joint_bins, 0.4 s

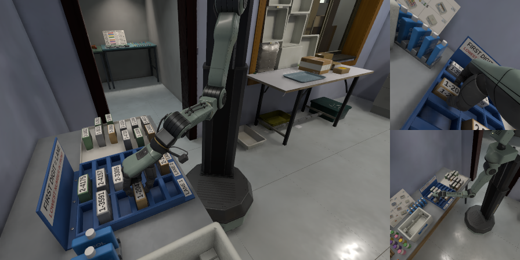R joints 18 17 86 -30 -67 42, 650 -275 75, 7 -15 -99, 55 -82 16, 17, tips 21 31 149, 21 79 150, 8 54 76, -14 51 67. Torso joints 730. Base. Camera 1047 -25 587, -84 -12 -54, -13 99 -1

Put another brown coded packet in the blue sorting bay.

128 128 128 128 128 128 38 126 113 131 127 141 131 128 128 128 128 128 128 128 128 128 128
